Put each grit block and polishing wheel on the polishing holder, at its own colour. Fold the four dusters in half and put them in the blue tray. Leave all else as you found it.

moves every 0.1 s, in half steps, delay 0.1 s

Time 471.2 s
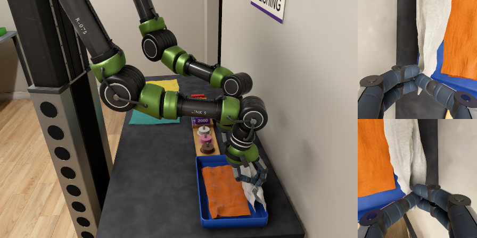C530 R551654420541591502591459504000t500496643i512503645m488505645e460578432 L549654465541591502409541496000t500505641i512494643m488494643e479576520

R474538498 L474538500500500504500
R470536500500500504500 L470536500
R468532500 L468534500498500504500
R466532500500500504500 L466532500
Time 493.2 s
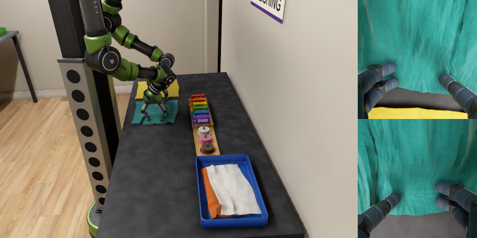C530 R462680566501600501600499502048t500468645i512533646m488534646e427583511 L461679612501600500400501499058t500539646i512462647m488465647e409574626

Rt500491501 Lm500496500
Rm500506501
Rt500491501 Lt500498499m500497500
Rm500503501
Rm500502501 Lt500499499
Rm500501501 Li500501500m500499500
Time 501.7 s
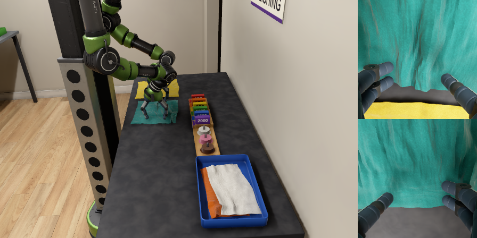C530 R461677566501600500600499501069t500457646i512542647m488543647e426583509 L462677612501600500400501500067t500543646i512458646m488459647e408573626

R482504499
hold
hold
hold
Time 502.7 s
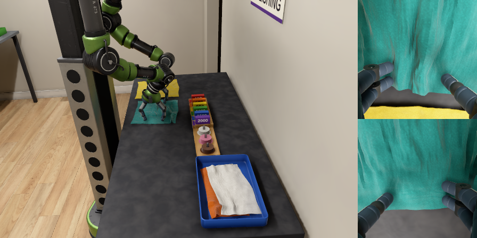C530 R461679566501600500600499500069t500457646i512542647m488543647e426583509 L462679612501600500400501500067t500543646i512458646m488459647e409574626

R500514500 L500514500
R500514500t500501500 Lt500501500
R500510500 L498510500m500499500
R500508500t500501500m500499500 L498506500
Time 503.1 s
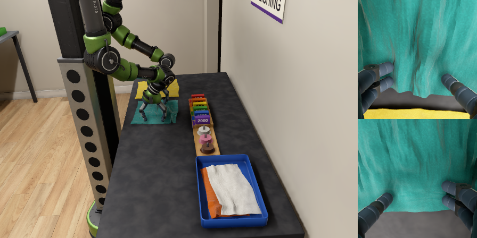C530 R461679566501600500600499500069t500456645i512542647m488543647e427583510 L462679612501600501400501501067t500543645i512459646m488459646e410574626

R500504500
L500504500t500501500
Rt500504500i500497500m500496500 Lt500497500i500503500m500503500
Rt500512500i500488500m500488500 Lt500488500i500512500m500512500
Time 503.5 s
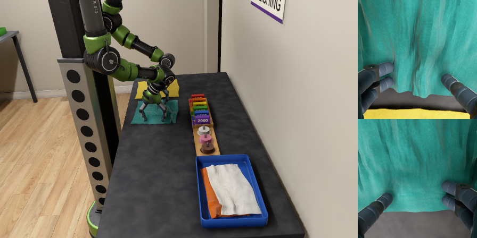C530 R461679566501600499600499500069t500456645i512542647m488542647e427583510 L462680612501600500400501501067t500543645i512459646m488459646e410574626

hold
Rt500500501i500488500m500488500 Lt500500501i500512500m500512500
R500504498500500500500t500497500i500488500m500488500 Lt500503500i500512500m500512500
Ri500488500m500488500 Li500512500m500512500
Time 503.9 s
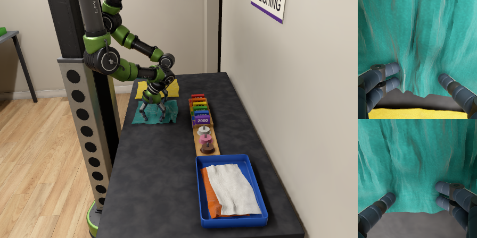C530 R461679566501600500600499500054t500460646i512531647m488531647e427583510 L462679612501600500400501501052t500540646i512470647m488470646e410574626

Rt500501500i500495500m500495500 Lt500495499i500502500m500502500
Rt500514498i500493498m500493498 L496504500t500481497i500508498m500509498
Rt500527494i500485495m500485495 Lt500469492i500516494m500516494
Rt500535490i500478492m500477492 Lt500467489i500522492m500522492
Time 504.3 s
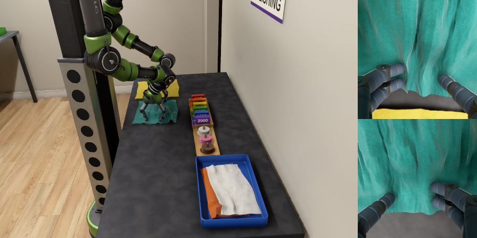C530 R461680566501600500600499500039t500467644i512523646m488524646e427583510 L462680612501600500400501501031t500527643i512479645m488479645e410574626

Rt500530490i500479493m500478493 Lt500475490i500520493m500521493
R500502500t500520493i500483495m500482495 Lt500484495i500515496m500515496
Rt500510498i500488498m500488498 L500502500t500493500i500509499m500510499
R500504500t500486509i500510506m500510506 L500504500t500498502i500504501m500506500
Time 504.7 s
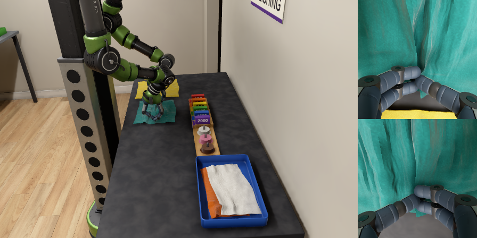C530 R461680566501600500600499500000t500496636i512503640m488503640e427583510 L462680612501600500400501500000t500505637i512496640m488495641e410574626

R498506500t500486508i500517507m500517507 L500506500t500502503i500501502m500503501
R498506500t500485507i500516505m500516505 Lt500504504i500499503m500501501
R500500500t500491504i500514505m500515505 L498500500t500505504i500498502m500500501
Rt500491504i500513504m500515505 Lt500504504i500500502m500501501
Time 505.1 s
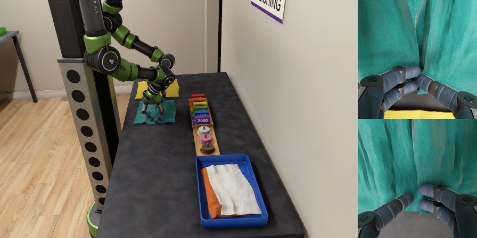C530 R461680566501600500600499500007t500486643i512511644m488510643e427583510 L462680612501600500400501500000t500506639i512495643m488495643e410574626

Rt500491503i500513503m500515504 Lt500503503
Rt500491503i500512503m500513503 Lt500501502i500502500m500502500
Ri500509502m500511502 L500502500t500500501i500503500m500503500
Rt500491502 Lt500501501i500502500m500502500
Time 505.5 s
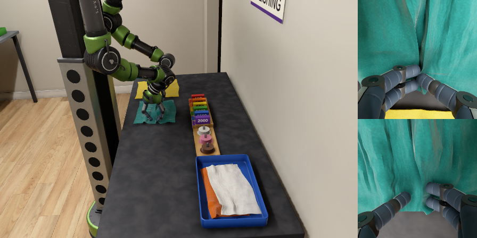C530 R461679566501600500600499500022t500482645i512521647m488521647e427583510 L462680612501600500400501500000t500508641i512495644m488495644e410574626

Lt500503502i500501500m500501500
Rt500491502m500506502 Lt500504503i500500501m500500501
Lt500505503i500499501m500499501
Ri500504501m500504501 Li500498501m500498501
Li500499501m500499501
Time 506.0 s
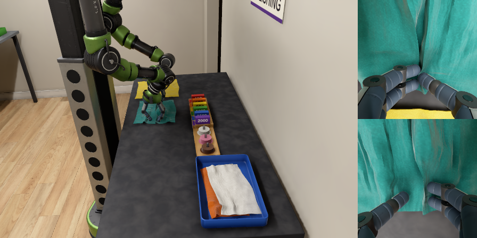C530 R461679566501600500600499500026t500479645i512522647m488522647e427583510 L462679612501600500400501500000t500511644i512495645m488495645e410574626

Ri500503501m500503501
Lt500502501i500498501m500498501
Ri500502501m500502501
R500504498 Li500497501m500497501
R500502498i500501501m500501501 L498500500t500499501i500501501m500500501
R500502498t500493502 Lt500497501i500502501m500502501
Ri500501501m500501501
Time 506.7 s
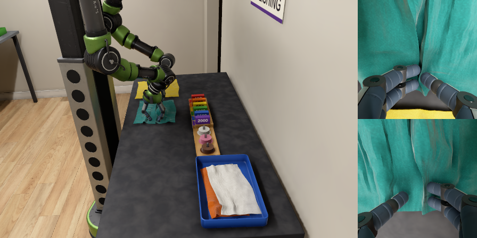C530 R462679566501600500600499500026t500478646i512522647m488522647e427583510 L462679612501600500400501500000t500512645i512495646m488495645e410574626

Rt500495502i500500501m500500501 L500502500t500496500i500504501m500503501
Lt500494500m500504501
Rt500496501 Lt500498499i500501500m500501500
Rt500497501i500500499 Lt500487494i500509496m500508496
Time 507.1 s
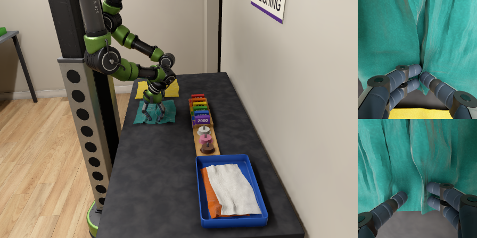C530 R462679566501600500600499500027t500477647i512521648m488521648e427583510 L462679612501600500400501500000t500512647i512497647m488497647e410574626

Ri500499499m500500499 Lt500476487i500518491m500517491
Rm500499499 Lt500469481i500524486m500524487
Rt500498500 Lm500523487
hold
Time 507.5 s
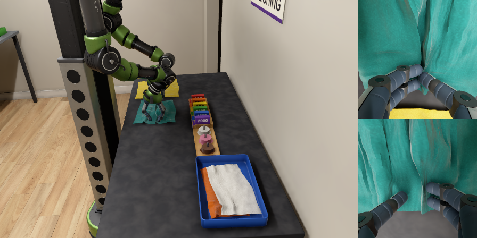C530 R462679566501600500600499500026t500478646i512520647m488520647e427583510 L462679612501600500400501500000t500509645i512499646m488498646e410574626

Rt500499500 Lt500471483i500522487
hold
hold
Rt500499500
hold
Rt500499500
Rt500501500
Ri500499499
Rm500499499
hold
Rt500501500
R500502498
Rt500501500
hold
Rm500500501
Rt500502500
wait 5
Rt500502500
hold
Rm500500499
Rt500503499
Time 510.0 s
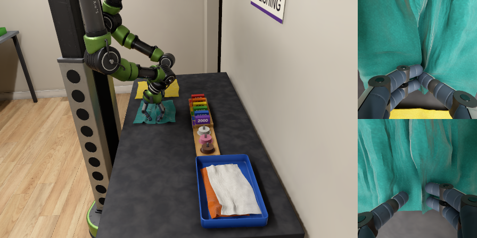C530 R461679566500600500600499500022t500480645i512519646m488519647e427583510 L462679612501600500400501500000t500509645i512499646m488498646e410574626

hold
hold
Rm500500501
hold
hold
hold
Rt500501500m500501500
hold
hold
hold
Rt500499500
hold
hold
hold
Rm500502500
hold
hold
Rt500499501
Rm500500501
hold
Rm500499500
hold
hold
hold
hold
Rt500498500
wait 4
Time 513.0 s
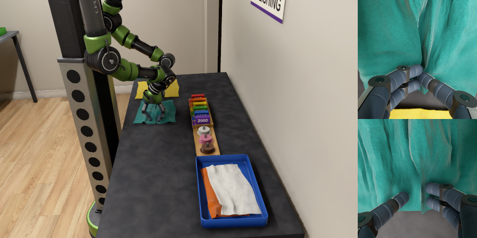C530 R462679566501600500600499500023t500479646i512520646m488520646e427583510 L462679612501600500400501500000t500509645i512499646m488498646e410574626

hold
hold
Rt500498501
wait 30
Rt500497501
hold
hold
hold
hold
hold
hold
hold
hold
hold
hold
hold
hold
R498504498t500497501i500501500m500501500
Rt500496501
R498502498t500504500i500496500m500495500
Rt500505500m500495500
hold
Rt500506500i500496501m500495500
Rt500500499i500496501m500495500
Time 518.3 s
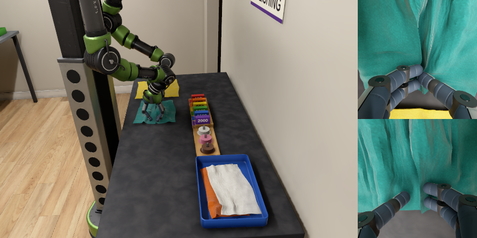C530 R461679566500600500600500500017t500482646i512516646m488515646e427583510 L462679612501600500400501500000t500509645i512499646m488498646e410574626

R502504500i500496500m500495500
Ri500494500m500495500
R500502500i500494500m500495500
Rt500499500m500495500
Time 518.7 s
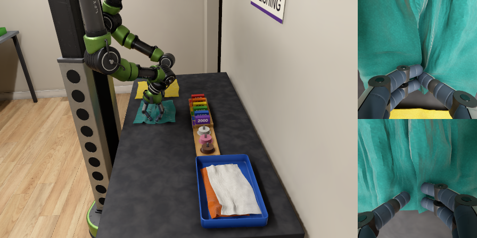C530 R462679566501600500600499500013t500481645i512512647m488511647e427583510 L462679612501600500400501500000t500509645i512499646m488498646e410574626

Ri500494500m500494500
Ri500498499m500494500
Rm500494500
Ri500496498m500498499
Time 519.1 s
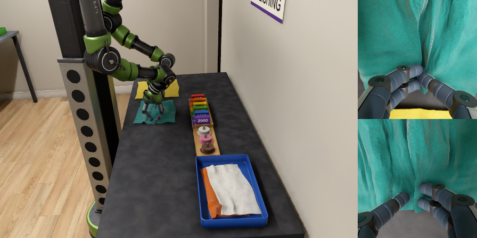C530 R462679566501600500600499500010t500480645i512510647m488505647e427583510 L462679612501600500400501500000t500509645i512499646m488498646e410574626

Rt500510497i500490496m500491496
Rt500501500i500497500m500498499
Rt500503501i500497501
R500500500t500501502i500498502
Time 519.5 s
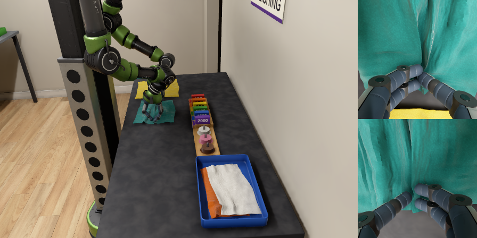C530 R462679566501600499600499500002t500484644i512504645m488502646e427583510 L462679612501600500400501500000t500509645i512499646m488498646e410574626

Rt500503501i500496501
R500502500t500505500i500496500
Rt500506499
Rt500506499i500498499
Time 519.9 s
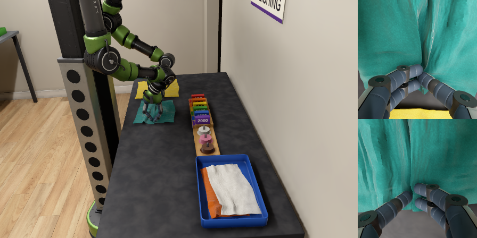C530 R462679566501600500600499500002t500485646i512504647m488503647e427583510 L462679612501600500400501500000t500509645i512499646m488498646e410574626

Rt500507497i500493497m500495498
Rt500517492i500485493m500487494
Rt500526485i500477487m500479488
Rt500527484i500477486m500477487
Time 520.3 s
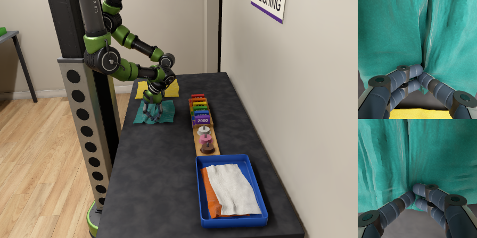C530 R462679566501600500600499500000t500490644i512501646m488503646e427583510 L462679612501600500400501500000t500509645i512499646m488498646e410574626

R498502498t500525485
hold
Ri500479488
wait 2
R498496500 L500498500500500498500
R498490500500500498500 L500490500
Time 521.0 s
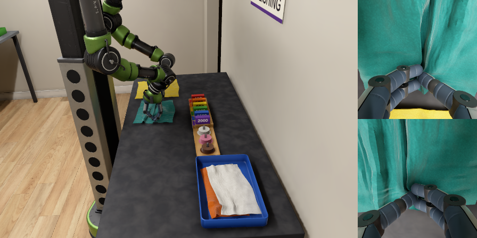C530 R462679566501600500600499500000t500491643i512500646m488501646e427583510 L462679612501600500400501500000t500509645i512499646m488498646e410574626

R498484500500500496500m500480488 L498484500500500496500
R498476500500500494500 L498476500500500494500
R500460500501500490500 L500460500501500490500
R500444498501500486500 L500444498501500484500
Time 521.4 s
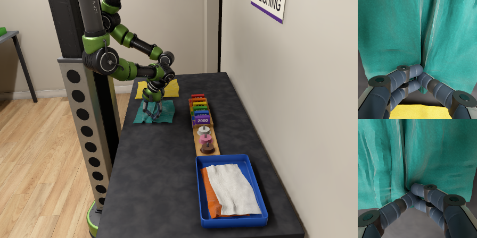C530 R462675566504600500600496500000t500491643i512500646m488501645e425583508 L462675612504600500400504500000t500508645i512499646m488499646e406572628

R502432498501498480500 L502432498499500480500
R504426496500498476500 L500426496500498476500
R506426496500498474500 L502426496500498474500
R506426494500500472500 L502426494500498472500
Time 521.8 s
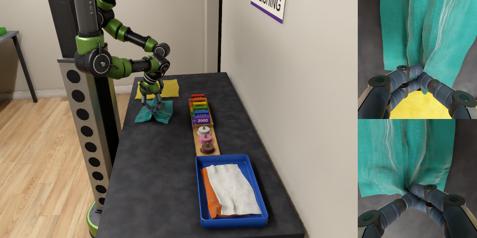C530 R463664566516599500599484501000t500491643i512500646m488501645e420582501 L463664612517599500401517500000t500508645i512499646m488499646e398566634

R511428489500498472500 L507428488500498472500
R513430483500498474500 L511430483500498474500
R518434475500498476500 L516434475500498474500
R520438467500498476500 L518438467500498476500
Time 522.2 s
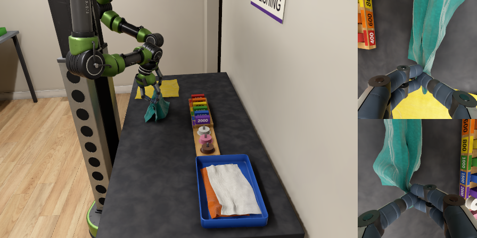C530 R465652563531595500595469501000t500491643i512499646m488501645e415581494 L465652609532595501405532499000t500508645i512499646m488499646e396560651

R523442460502498478500 L519442459500498478500
R525448454501498480500 L521446453499498480500
R526454448501498482500 L522452445501498484500
R526460442499498484500 L522458441501498484500
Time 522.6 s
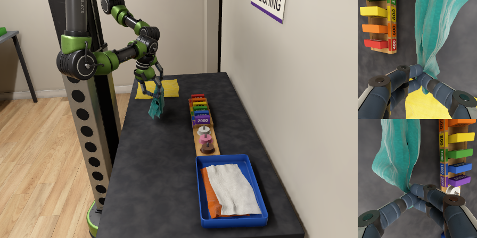C530 R469642556542591502591458502000t500491643i512499646m488501645e410579487 L468643602543590501410543498000t500508645i512499646m488499646e413560669

R527466438499498486500 L523466435501498486500
R525470434499500488500 L521472435501498488500
R523476431499500490500 L519476431
R521482429 L519480431500500494500
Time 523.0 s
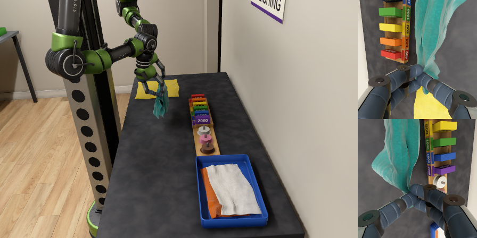C530 R474637546548588502588452503000t500491643i512499646m488501645e401576484 L472637592549587502413549497000t500508645i512499646m488499646e428565669

R521486429500498494500 L517486427498500496500
R519490427 L517490427498500496500
R517492427 L515492427500498496500
R517494427 L515494427
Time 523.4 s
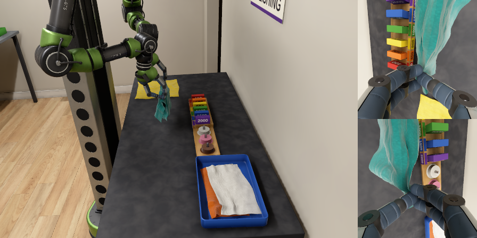C530 R477635534550586503586450503000t500491643i512499646m488501645e391573488 L475635579551586502414551496000t500508645i512499646m488499646e435572660

R515496427498500498500 L515494427
R513496425 L513496427
R513496425 L513496427
R511496425498500498500 L511498425
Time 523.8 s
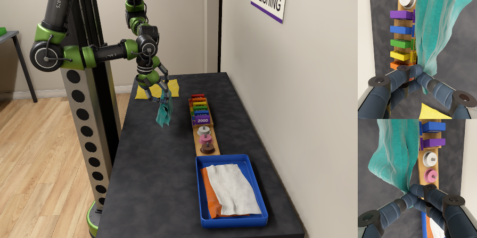C530 R479634523551586503586449504000t500491643i512499646m488501645e385572495 L477635569551586503414552496000t500508645i512499646m488499646e439576652

R511498425 L511498425
R509500426 L511498427
R509500432 L509498432
R508500440 L508498442
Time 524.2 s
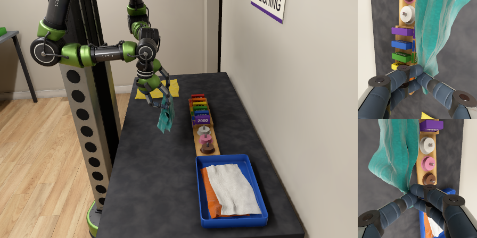C530 R482634509551586503586449504000t500491643i512499646m488501645e382572512 L479634555552586503414552496000t500508645i512499646m488499646e444581637

R505498452 L505498454
R505498464 L504498466
L501500480
hold
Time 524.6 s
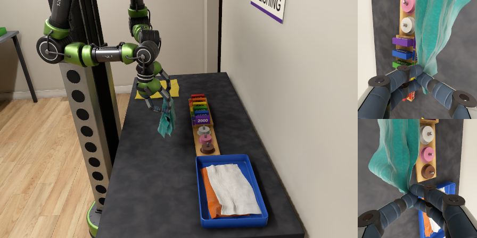C530 R482634502551586503586449504000t500491643i512499646m488501645e385573518 L480634548551586503414552496000t500508645i512499646m488499646e446582631

R500500498 L500500498
hold
hold
hold
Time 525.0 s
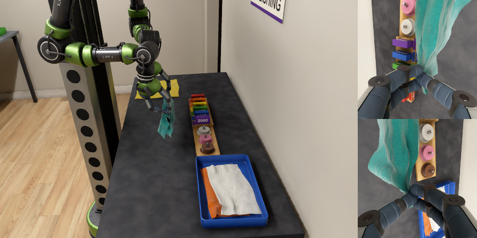C530 R483634502551586502586449504000t500491643i512499646m488501645e385573518 L480634548551586503414551496000t500508645i512499646m488499646e446582630

hold
hold
hold
hold
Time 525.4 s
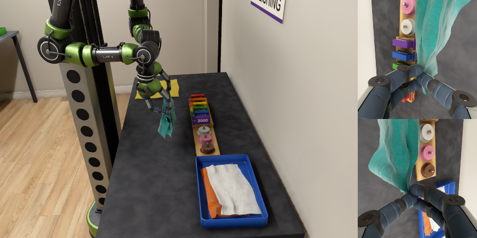C530 R483634502551586502586449504000t500491643i512499646m488501645e385573518 L480634548551586503414551496000t500508645i512499646m488499646e446582630

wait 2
B501496500
B503488500
B505477500
B508467501
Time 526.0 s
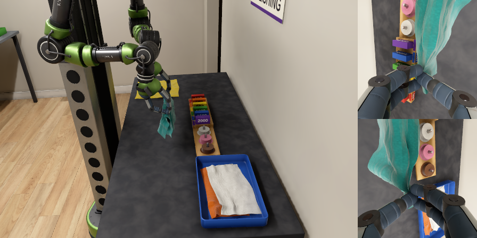C530 R483634500551586502586449504000t500491643i512499646m488501645e385573513 L481634546551586502414551496000t500508645i512499646m488499646e446582626

B510457501
B512449501
B513443500
B514440500
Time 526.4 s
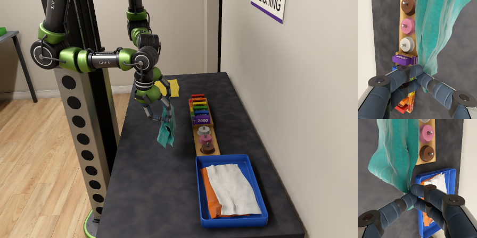C530 R483634480551586502586449504000t500491643i512499646m488501645e386573492 L481634525551586503414552496000t500508645i512499646m488499646e446582604

B514439501
B514439501
B514441501
B513445500
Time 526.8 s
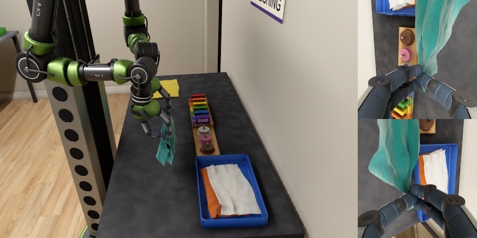C530 R484634453551586503586449505000t500491643i512499646m488501645e387573465 L482634498551586503414551496000t500508645i512499646m488499646e447582578

B511451501
B509459501
B507468501
B505479500
